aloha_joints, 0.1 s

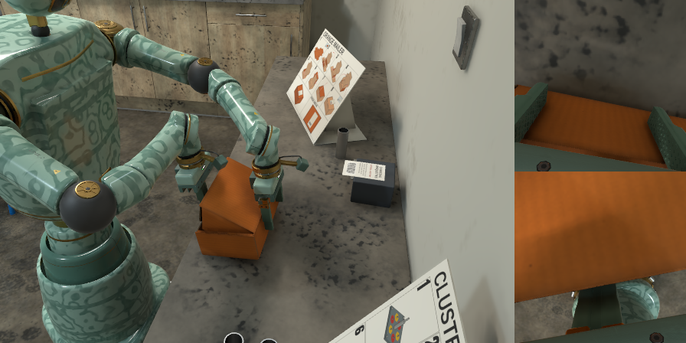R joints 84 20 -87 106 100 -111 121, 461 -34 90, 17 0 -99, 1 -100 0, 0. L joints 90 -2 -97 45 107 -88 76, 628 12 60, 13 1 -99, 0 -100 -1, 100. Torso joints 272. Base. Camera 813 -772 758, -23 78 -58, 96 27 -2
[1.579, -0.034, -1.684, 0.794, 1.863, -1.535, 1.319, 0.91, 1.459, 0.346, -1.517, 1.853, 1.749, -1.931, 2.108, 0.00, 0.272, 0.000, 0.000, 0.000]

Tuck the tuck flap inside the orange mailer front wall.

[1.579, -0.030, -1.683, 0.803, 1.864, -1.535, 1.316, 0.91, 1.448, 0.339, -1.508, 1.809, 1.726, -1.918, 2.063, 0.00, 0.272, 0.000, 0.000, 0.000]
